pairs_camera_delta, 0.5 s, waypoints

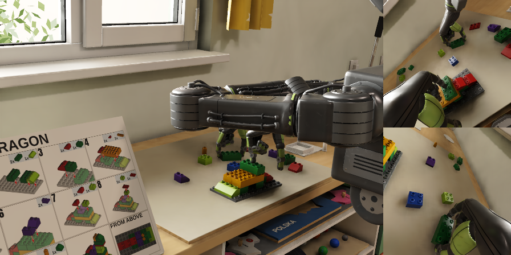R 123 82 1608, -5 96 28, -96 3 -27, 40, tips 15 9 124, 15 83 125, 7 45 63, -11 42 56, -22 42 51. L 199 92 1352, 2 98 20, 67 14 -73, 51, tips 15 -2 125, 15 -92 125, 6 -44 74, -10 -40 65, -22 -39 57. Base. Camera 558, 6 -96 -28

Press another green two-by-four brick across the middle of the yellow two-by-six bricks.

R: position x=+1 y=+0 z=-1 rotation rx=+0.1 ry=+0.7 rz=+0.2 grip=-15 thumb thumb_x=+0 thumb_y=+12 thumb_z=-1 index index_x=+1 index_y=-12 index_z=-1 middle middle_x=+0 middle_y=+0 middle_z=+0 ring ring_x=+0 ring_y=+0 ring_z=+0 little little_x=+1 little_y=+0 little_z=+1 | L: position x=+0 y=+27 z=+7 thumb thumb_x=+0 thumb_y=+0 thumb_z=+0 index index_x=+0 index_y=+0 index_z=+0 middle middle_x=+0 middle_y=+0 middle_z=+0 ring ring_x=+0 ring_y=+0 ring_z=+1 little little_x=+1 little_y=+0 little_z=+2 | base forward=+0 left=+0 turn_left=+0.0
